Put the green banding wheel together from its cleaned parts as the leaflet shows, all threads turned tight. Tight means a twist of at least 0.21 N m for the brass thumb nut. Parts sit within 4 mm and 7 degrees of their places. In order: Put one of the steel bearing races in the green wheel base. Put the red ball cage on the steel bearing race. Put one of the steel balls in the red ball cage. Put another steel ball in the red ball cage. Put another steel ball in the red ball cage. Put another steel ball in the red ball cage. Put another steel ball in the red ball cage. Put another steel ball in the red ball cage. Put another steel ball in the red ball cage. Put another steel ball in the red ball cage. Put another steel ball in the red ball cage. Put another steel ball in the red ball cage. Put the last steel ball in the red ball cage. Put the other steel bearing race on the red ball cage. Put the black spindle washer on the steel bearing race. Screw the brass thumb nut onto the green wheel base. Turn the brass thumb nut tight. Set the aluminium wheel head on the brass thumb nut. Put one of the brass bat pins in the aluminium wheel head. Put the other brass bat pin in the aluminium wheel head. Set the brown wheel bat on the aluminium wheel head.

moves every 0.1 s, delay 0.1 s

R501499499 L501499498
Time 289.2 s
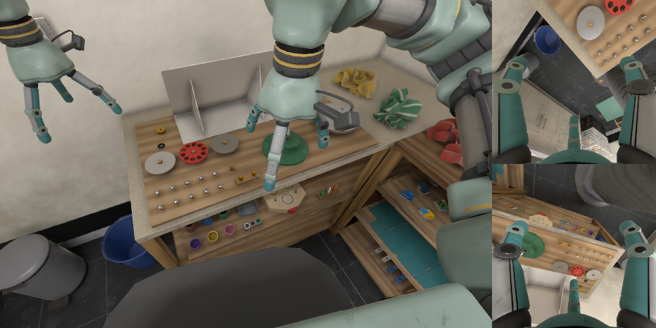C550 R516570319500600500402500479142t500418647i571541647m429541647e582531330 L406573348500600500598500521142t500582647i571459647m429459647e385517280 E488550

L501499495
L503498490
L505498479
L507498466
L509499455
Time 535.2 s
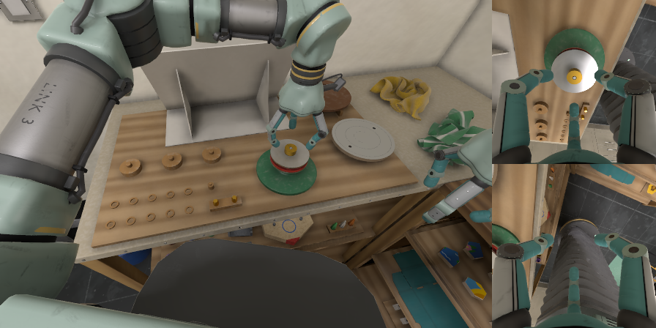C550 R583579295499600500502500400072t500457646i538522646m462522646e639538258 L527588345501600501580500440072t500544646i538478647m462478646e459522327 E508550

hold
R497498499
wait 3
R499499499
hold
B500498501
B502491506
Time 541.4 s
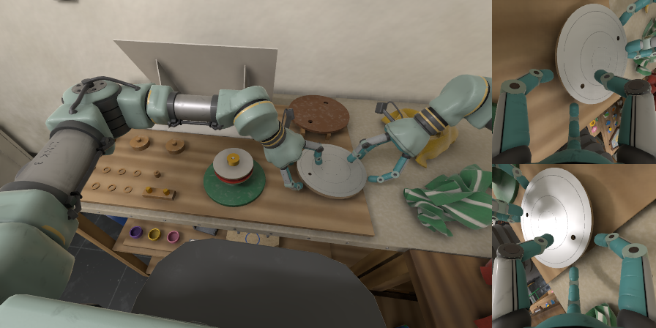C551 R577611342443582495582557506072t500457646i538522646m462522646e630561277 L536611338557582509581443512072t500544646i538478647m462478646e432561331 E508550

R487503498 L511504500
R487500498 L511501500
L507499500
L503498500
hold
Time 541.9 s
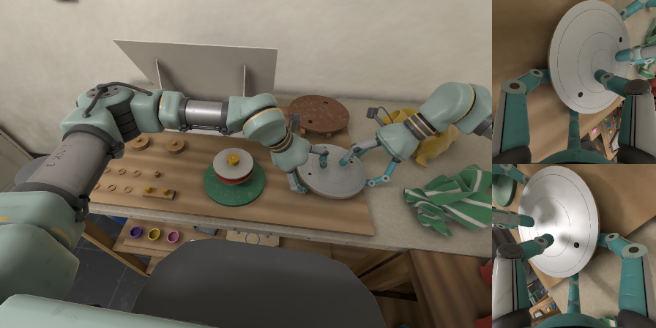C551 R572613342443582495582557506072t500457646i538522646m462522646e629563278 L540614338557582509581443512072t500544646i538478647m462478646e437563331 E508550

hold
hold
R498495499 L499495499
R498492499 L499492499
R498487499 L499487499
R499481499 L499482499
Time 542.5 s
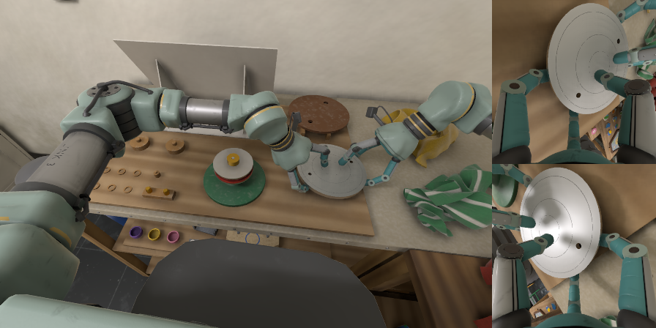C551 R572612342443582495582557506073t500457646i538524647m462524647e629562278 L540612338556582509581443512073t500544646i539477647m461477647e437561331 E508550

R499470499 L499471499
R499460499i499497500m501498500 L498461498i499502500m501502500
R496450498m501497500 L496450498
R491445498500501500500 L491445499500501500500i499503499
R476450495500504500500i499496500 L476450500500504500500i499504499m501503500
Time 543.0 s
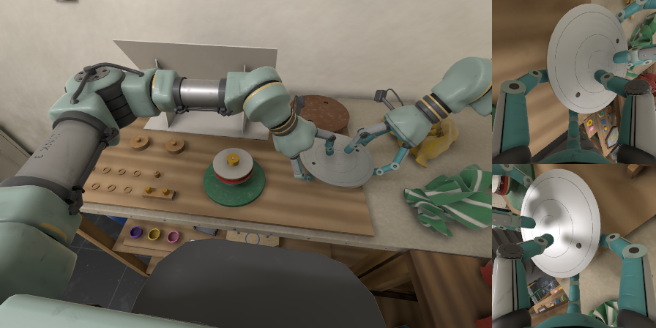C551 R571596342443582496582557506073t500457646i539524647m462523647e630555278 L540597338557582509581443512074t500544646i539476647m461477647e436551332 E508550

R460460491500508500500m501497500 L460460502500508500500
R445476488500511500500m501496500 L445476503500512500500
R437487487500513500500 L438487504500513500500i499504500
R434495487500513500500 L435495503500514500500m502503500
R433498487500514500500i498496499m501496499 L435498503500514500500
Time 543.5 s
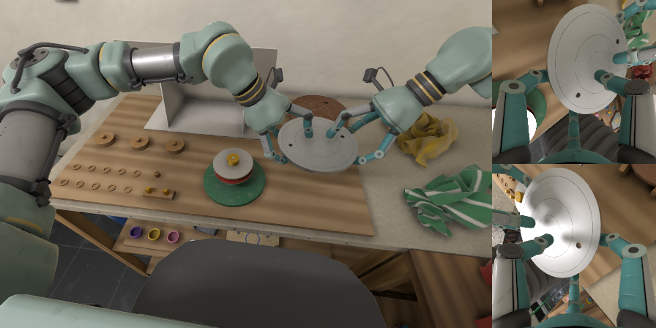C551 R553587339443582503582557496073t500456646i539523647m462523647e628553281 L522586339557582502582443502073t500544646i539477647m461477647e421546329 E508550

R433498487500514500500e479502526 L436499503500514500500m502504499
R433498487500514501500 L436500503500514500500
R433499487500513501500m501496499 L436500503500514500500i498505499
R433499487500513501500i498496499 L437501503500513500500
R439500488500512500500 L443501502499512500500m501504500
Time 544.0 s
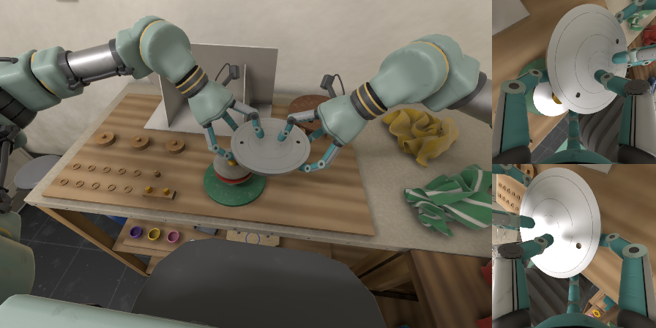C551 R526587334444582514579557480072t500456646i538523646m462522646e620554291 L495586340557582490580442485073t500544646i539477647m462478646e399548319 E508550

R447500490500511500500i498495500m501496500 L451501501499511501500
R462500493500508500500 L465500500500508501500
R475499495500505500500 L478499500500506501500
R488498497500503500500 L490499499i498505500
hold
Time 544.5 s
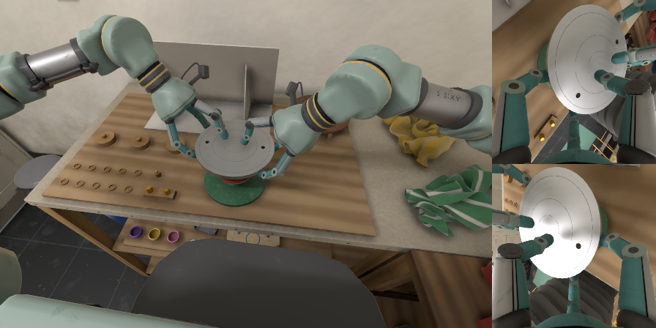C551 R508587331447582521576557470072t500456646i538522647m461522646e607554302 L478587341555582483578442475073t500544646i538478646m462477647e389548311 E508550

Rm502496500 Lm502505500
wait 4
Ri498495499
hold
hold
R503500500 L503502498500499500500i498505499m502505499
R504503500501499499500i498494500 L504506498500499499500
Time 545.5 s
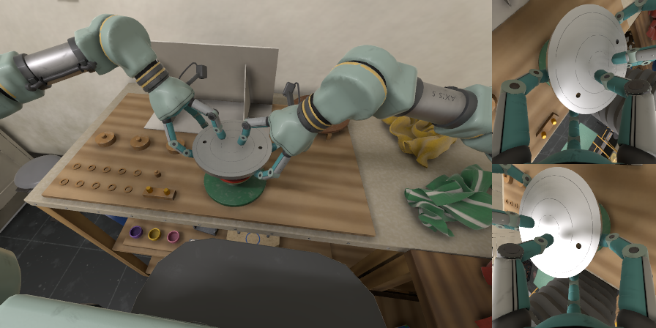C551 R506587330447582522576557469072t500456646i538522646m462522647e605553303 L477587341555582482578442475072t500544646i538478647m462478647e388548310 E508550

R504508500 L504510498
R503511500 L503513498
R502513500m502496499 L502514498
R501513499 L502515498i498505500
R501511499 L502513498
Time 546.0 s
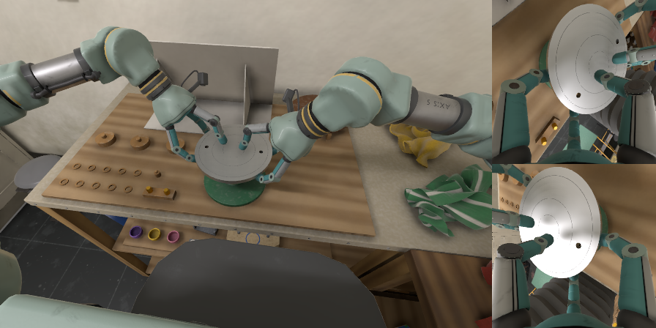C551 R507592330447582522577557470071t500456646i539522647m462522646e605556303 L477592341556581483577442475072t500544646i538478646m462478646e388551310 E508550

R501509499 L502510497
R502505500 L502506497m502504500
Rm501497500 Li498503500
hold
R501500499i498499499m500500501 Li499500500m501500500
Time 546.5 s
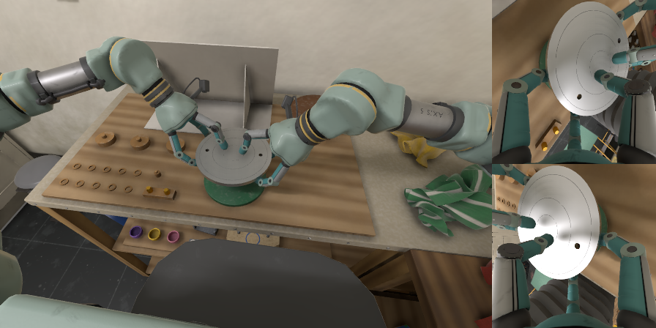C551 R507595331447582522577557470069t500456646i537518647m463519646e606558303 L478595341556581483577442475068t500544646i537481647m463481646e388552310 E508550

Rm500501500 Lm500499500
Ri499501500m499502500 Li500499500m500498500
Ri500501500m499502500 Li501497500m499497500
R502499498i501502500m499502500 L501499499
Ri502502500 L502499499
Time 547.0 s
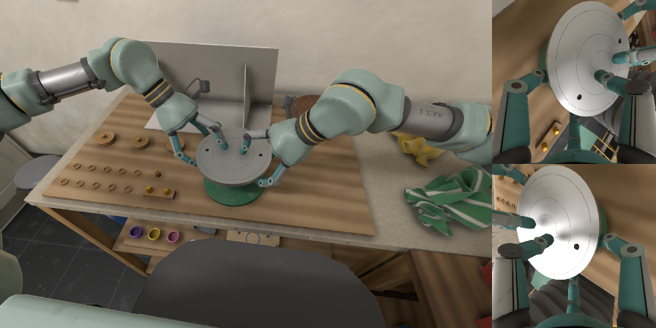C551 R507595331447582522577557470069t500456646i536520646m462521646e606558303 L478595341556581483577442476070t500544646i537479647m463479646e388552310 E508550

R503499499i502502500 Li501499500m499499500
R502499499
hold
hold
R507499496t500495500i504503500m496503500 L494499500t500496500i496502500m503502500
R513498493t500493500i505504500m495503500 L487498503t500488500i490506500m510506500
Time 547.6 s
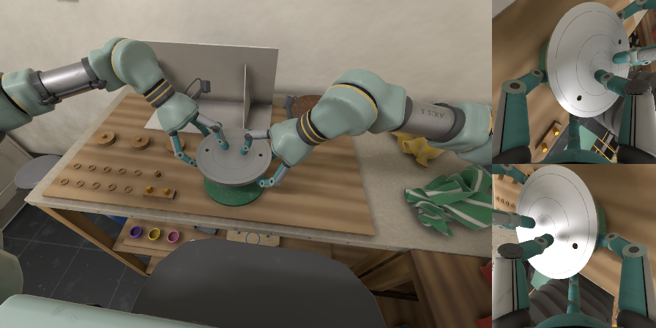C551 R508595331447582522577557470071t500456646i538521646m462522646e606558303 L478595341556581483577442476071t500544646i538479647m462478646e388553310 E508550

R519495491m495503500 L481493505t500488500i490506500
R522490492 L480487504t500488500i489506500m510506500
R526483503499503501500 L482480499501499504500t500488500i489506500m510506500
R531479517498506503500 L484476491502499508500t500490500i491505500m510506500
R539483534496510504500 L483481482504498515500t500494498i493504497m507504498
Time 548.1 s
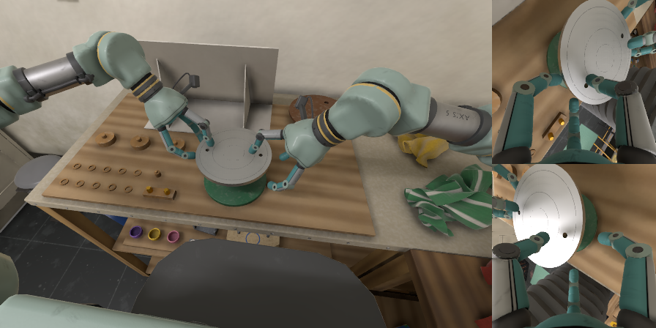C551 R516592330447582522576557469084t500450646i543525646m457525646e614556297 L470592343554582483579443476037t500525647i523487647m476486647e384549307 E508550

R548492544495512506500 L480489476505498519500t500497500i497501500m502501500
R554498550495513506500 L477497472506497523500t500496499i495503498m505503498
R556500551495514507500 L476500471506497523500t500489496i487508494m513507494
R556500552495514506500 L476501470506497524500t500499500i499501500m502501500
R555500552495514506500 L476503471507497524500t500504502i504498503m497498503
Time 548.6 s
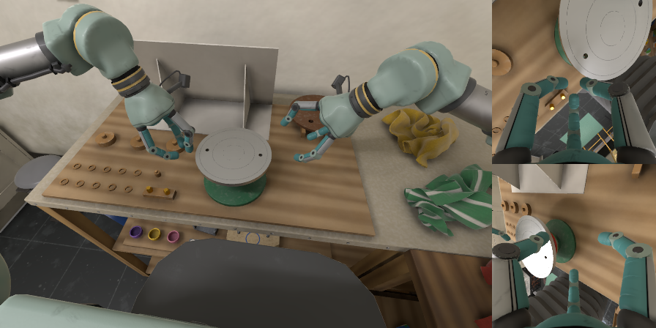C551 R534589347445580525566560454084t500450646i543525646m457525646e621557290 L462589334532594491591467475018t500517645i514492644m485491644e382542304 E508550

R555501552494514506500 L478509473507497523500
R555500551494514507500 L480517477506497520500e507488504
R555500551494513507500 L486526483503498514500
R555499551495513507500 L491532489m499500500
R552499549495513507500 L496534494
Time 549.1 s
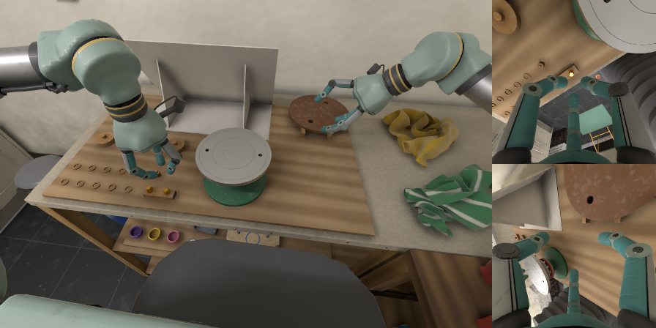C551 R557590370443577529548560437084t500450646i543525646m457525646e621558290 L452594324502600500598498478025t500521647i518490647m482490647e383536304 E508550

R550500547495513506500 L498533497
R543504540496511505500 L499527498
R535509532497509504500 L499521498
R529514525498507503500 L500516499
R520518517498505502500 L500514499
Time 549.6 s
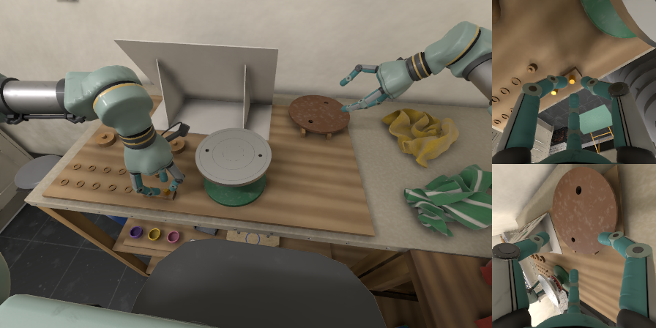C551 R577591389441574533532559426084t500450646i543525646m457525646e611555299 L450608322500600499598500478026t500521647i518490647m482490647e383543305 E508550

R511519509499503501500 L500514499
R503516502 L500511499
hold
hold
hold
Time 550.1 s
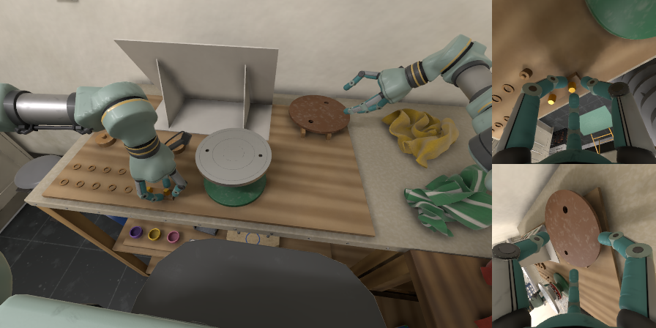C551 R582599395441573534527558423084t500450646i543525646m457525646e602557305 L450613322500600500598500478026t500521647i518490647m482490647e383546306 E508550

hold
hold
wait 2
R498498496
hold
R498498496 L499499500
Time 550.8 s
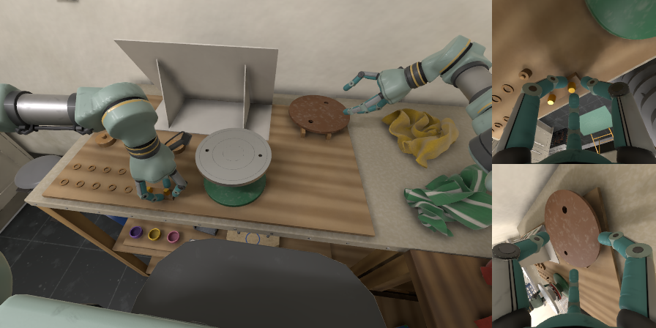C551 R582599394441573534527558423084t500450646i543525646m457525646e603557305 L450613322500600500598500478026t500521647i518490647m482490647e383546306 E508550

hold
hold
hold
L499498499
L498498499
hold
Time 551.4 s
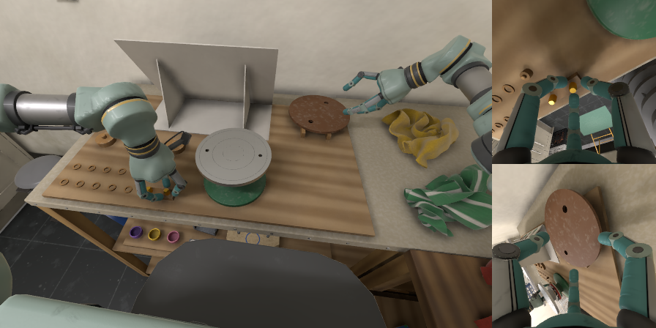C551 R582599394441573534527558423084t500450646i543525646m457525646e603557304 L450613323500600500598500478026t500521647i518490647m482490647e382546305 E508550

L499499499
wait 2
Lt500495500i495503500m505503500
hold
Lt500494500i495503500m505503500
Lt500495500i495503500m505503500
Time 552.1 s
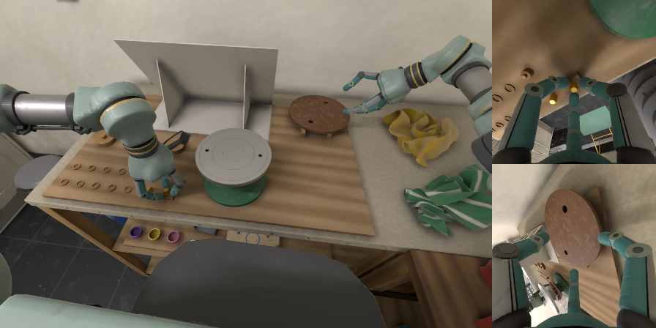C551 R582599394441573534527558423084t500450646i543525646m457525646e603557304 L450613323500600500598500478019t500517647i515492647m485491647e382546305 E508550

Lt500495500i495503500m505503500
Lt500494500i494503500m505503500
Lt500497498i496502497m504502497
Lt500494496i491505494m508505494
Lt500493495i490506493m510505493
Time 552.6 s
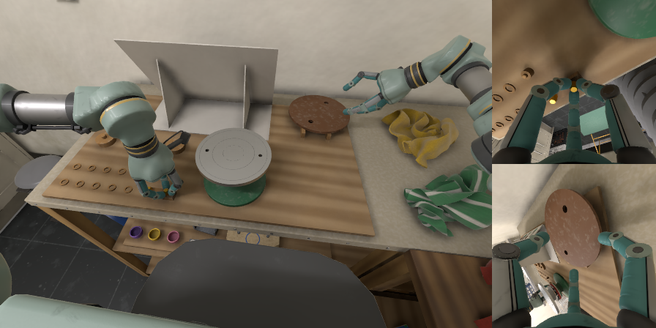C551 R582599394441573534527558423084t500450646i543525646m457525646e603557304 L450613323500600500598500478011t500513648i511493648m488493648e382546305 E508550

Lt500494497m509505495
L500496499i491505495
L500491499
L500483499
L500475499
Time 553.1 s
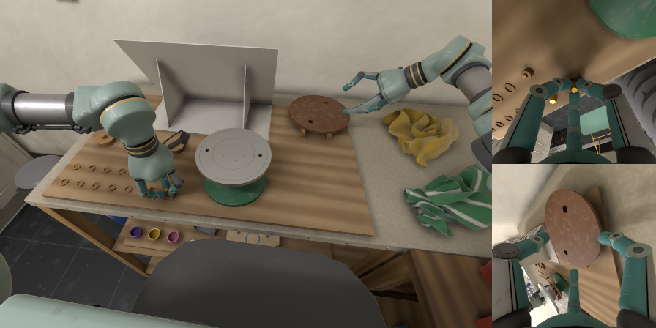C551 R582599394441573534527558423084t500450646i543525646m457525646e603557304 L450612323500600500598500478010t500513646i511494647m489494646e382545305 E508550

L500463499
L501448499
L508438501
L521436503
L539447506
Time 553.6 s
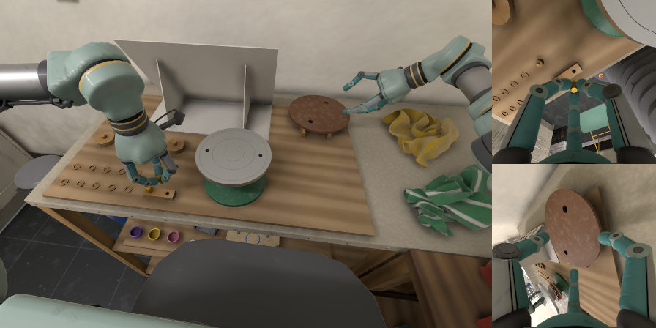C551 R582598394441573534527558423084t500450646i543525646m457525646e603557304 L451593323500600500598500478010t500513646i511494647m489494646e384534305 E508550

L557466509
L569484512
L574495512
L575498513
L574498512
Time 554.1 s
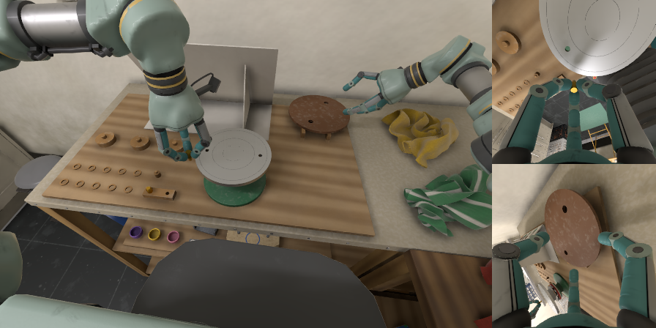C551 R582599394441573534527558423084t500450646i543525646m457525646e603557304 L472582327499600499598500478009t500513646i511494647m489494646e403527318 E508550

L572499512
L569499511
L557500509
L540502506
L522503504
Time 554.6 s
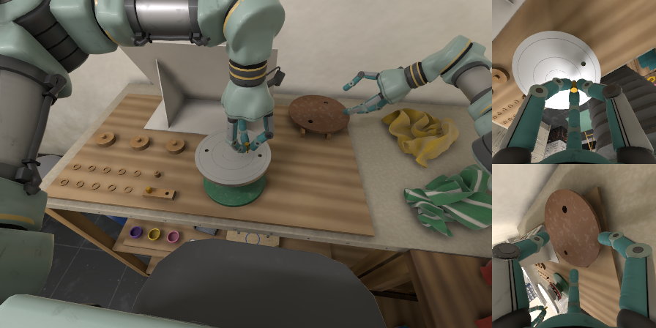C551 R582599394441573534527558423084t500450646i543525646m457525646e603557304 L504582333499600499598501478009t500513646i511494647m489494646e436525328 E508550

hold
L501501500
hold
hold
hold
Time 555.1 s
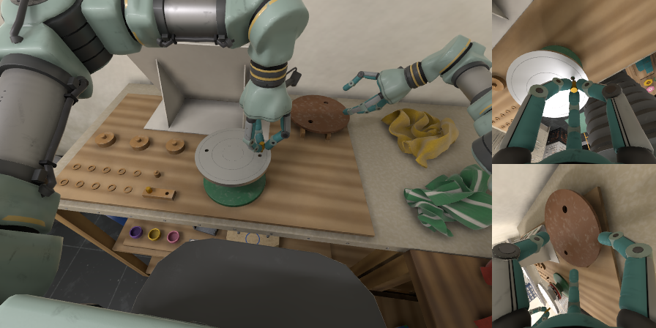C551 R582599394441573534527558423084t500450646i543525646m457525646e603557304 L508584334500600500598500478009t500513646i511494647m489494646e438526329 E508550

hold
hold
L498498498
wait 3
L498499499
Lt500493497i492506495m508504496
hold
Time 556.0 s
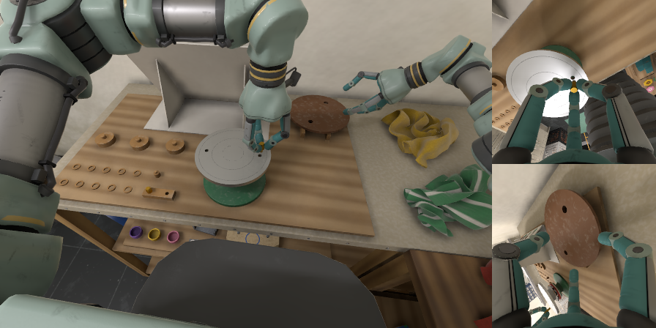C551 R582599394441573534527558423084t500450646i543525646m457525646e603557304 L508583334500600500598500478009t500513646i511494647m489494646e438526328 E508550

hold
L499502500
L498505500
L498508501
L498508500
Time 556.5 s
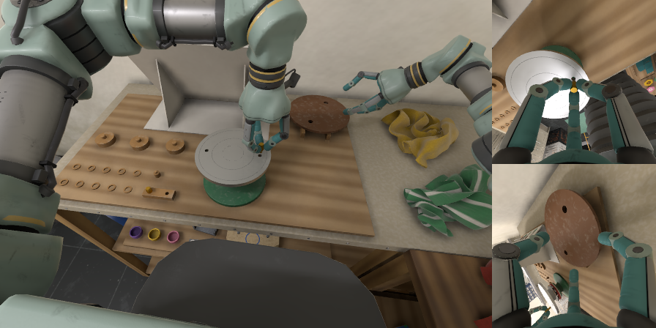C551 R582599394441573534527558423084t500450646i543525646m457525646e603557304 L508585335500600500598500478010t500513646i511494647m489494646e438527329 E508550

L498507500
L499505499
L499503499
hold
hold
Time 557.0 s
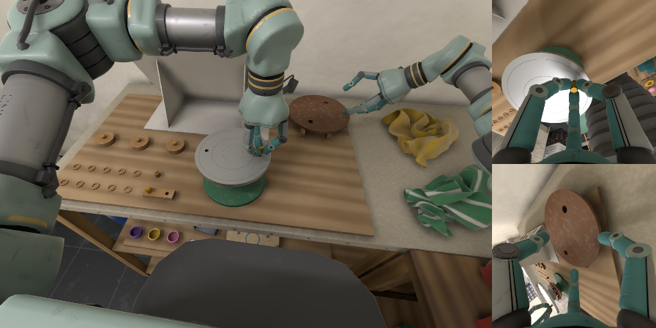C551 R582599394441573534527558423084t500450646i543525646m457525646e603557304 L508588335500600500598500478010t500513646i511494647m489494646e438529329 E508550

hold
L499501499
L499503499
L498505499
L498505499
L498503499
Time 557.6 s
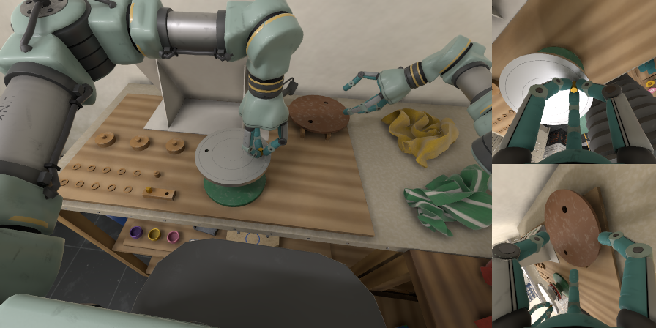C551 R582599394441573534527558423084t500450646i543525646m457525646e603557304 L508589335500600500598500478010t500513646i511494647m489494646e438530329 E508550

hold
Li491505495
hold
hold
Lt500497498i495503497m504502498
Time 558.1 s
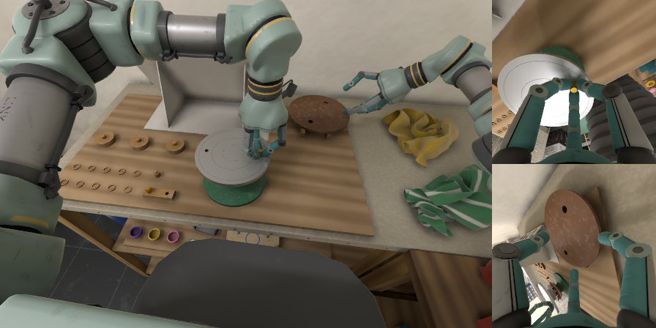C551 R582599394441573534527558423084t500450646i543525646m457525646e603557304 L508590335500600500598500478009t500513646i511494647m489494646e437530330 E508550

L499497499t500501500i500501500m501500500
L499494499t500502500i501499500m499499500
L497491498t500502500i502499500m498499500
L487486496501499500500t500503500i503498500m497498500
L473484494501497500500t500506500i506496500m494497500
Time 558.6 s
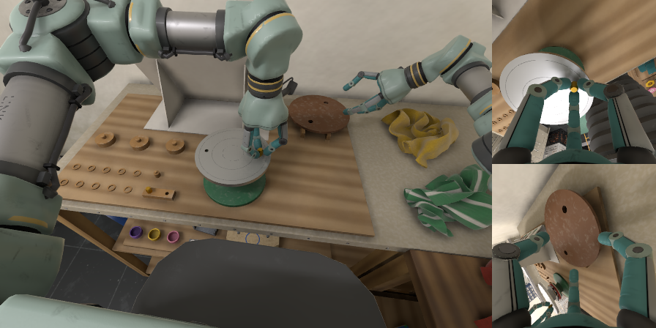C551 R582599394441573534527558423084t500450646i543525646m457525646e603557304 L507588335500600500598500478015t500516647i513493647m486493647e437529329 E508550

L450487492501494500500m495497500
L431493489500491500500m497498500
L419498488500490500500
L415500486499489500500
L415501486500489500500
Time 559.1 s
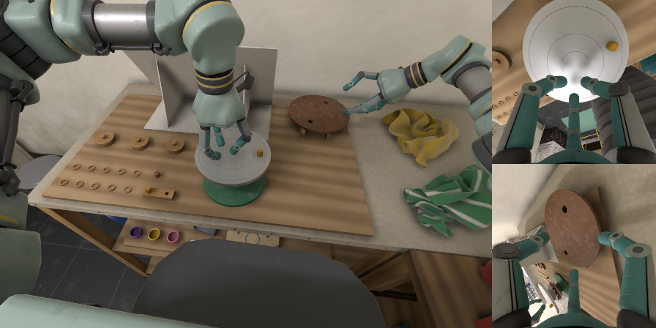C551 R582599394441573534527558423084t500450646i543525646m457525646e603557304 L484585331500600501599500488026t500521647i518489647m482490647e417527324 E508550

L416501486500489500500
L417505487500489500500
L421512487500489500500
L432530489500491500500
L447546491500494501500
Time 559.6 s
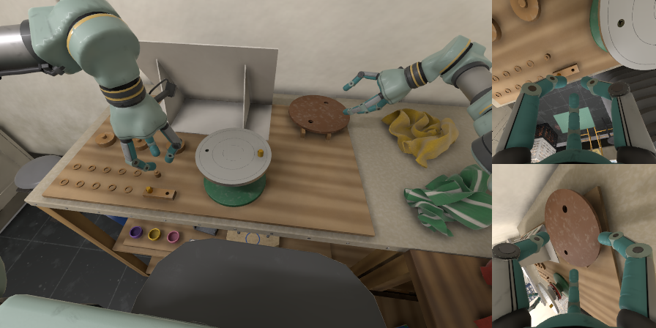C551 R582599394441573534527558423084t500450646i543525646m457525646e603557304 L449588326501600501600499505026t500521647i519489647m482490647e385532305 E508550

L468553494499497501500
L485549497
L496537499
L500528499
L501520499
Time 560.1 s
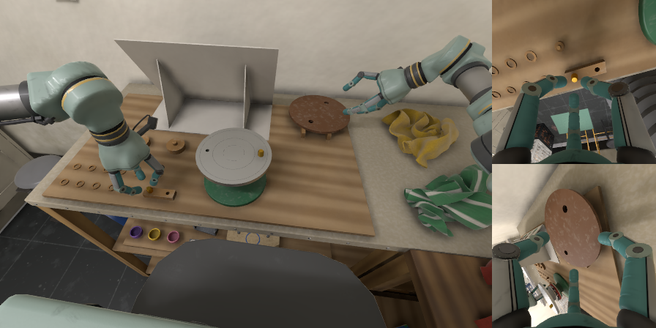C551 R582599394441573534527558423084t500450646i543525646m457525646e603557304 L438607324500600500600500509026t500521647i519489647m482490647e374543295 E508550

L500516498
L500510499
hold
L501500499
hold
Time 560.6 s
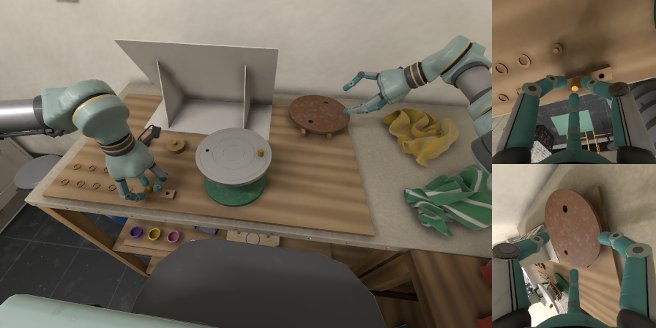C551 R582599394441573534527558423084t500450646i543525646m457525646e603557304 L438613324500600500600500509026t500521647i519489647m482490647e374547295 E508550

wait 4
L501499499
hold
hold
L501498499
hold
hold
Lt500495500i494503499m505502500
L500499499
Lt500495500m505503500
Lt500495500i496503500m505503500
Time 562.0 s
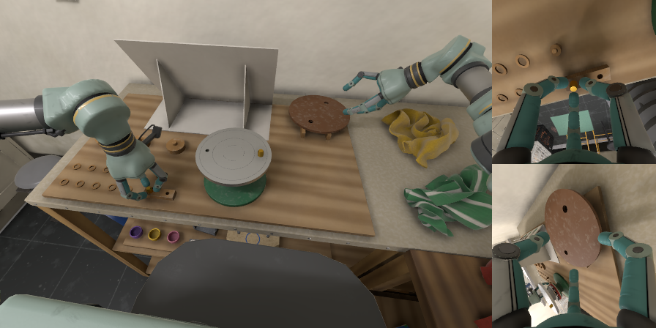C551 R582599394441573534527558423084t500450646i543525646m457525646e603557304 L438613324500600500600500509017t500517647i514492646m486491647e374547296 E508550

Lt500495500i496502500m505503500
Lt500495500i496502500m505503500
Lt500498499i498501499m503502498
Lt500495497i494504496m507504495
Lt500493496i491505495m509505494
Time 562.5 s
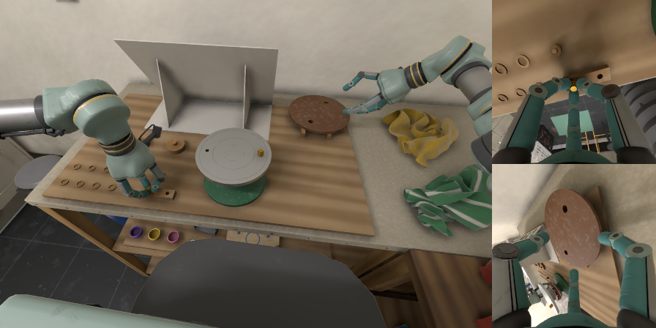C551 R582599394441573534527558423084t500450646i543525646m457525646e603557304 L438613324500600500600500509011t500513648i512493647m489493648e374547296 E508550

Li492505495
L500496499m508505496
L501490499t500494497
L501481499
L501471499
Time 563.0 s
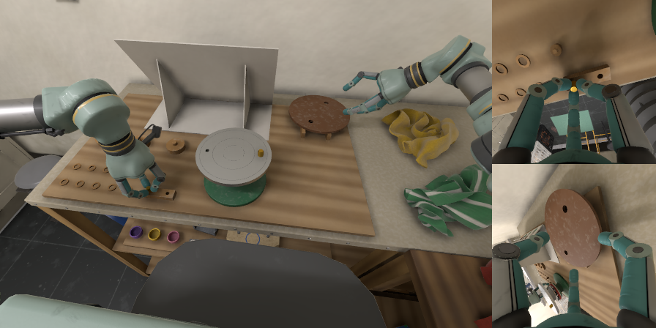C551 R582599394441573534527558423084t500450646i543525646m457525646e603557304 L438612324500600500600500509010t500513647i511493646m489494647e374546295 E508550

L501457499
L502440500
L513433504
L531437510
L551454516
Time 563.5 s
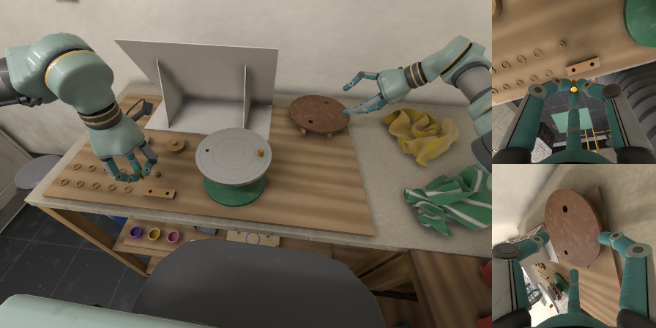C551 R582598394441573534527558423084t500450646i543525646m457525646e603557304 L439594325501600501600499509010t500513647i511494646m489494647e375538295 E508550

L566474522e558475550
L573490524
L573498524
L562501520
L545503514
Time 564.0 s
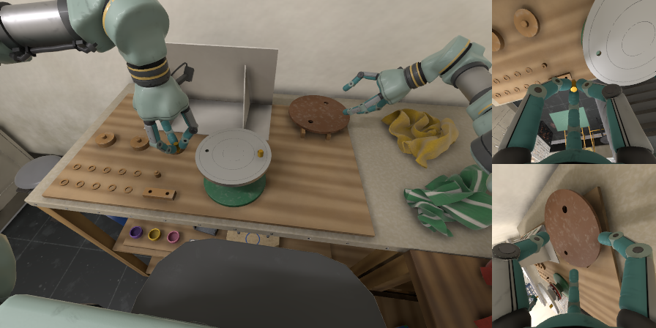C551 R582599394441573534527558423084t500450646i543525646m457525646e603557304 L464582334500600500600500509010t500513647i511494646m489494647e397528314 E508550

L526503508
hold
hold
hold
L499499499
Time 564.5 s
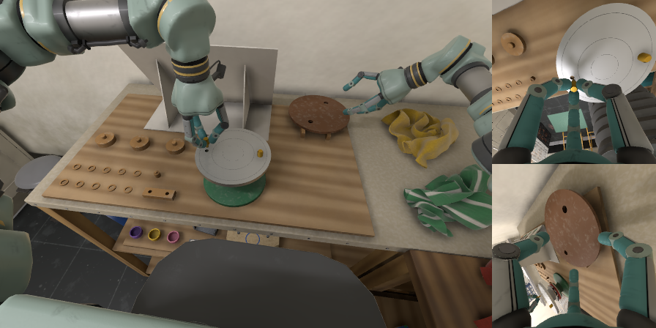C551 R582599394441573534527558423084t500450646i543525646m457525646e603557304 L477583338500600500600500509010t500513647i511494646m489494647e409528321 E508550

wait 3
L499499499
hold
hold
L499499498
hold
L499499498
L499499499
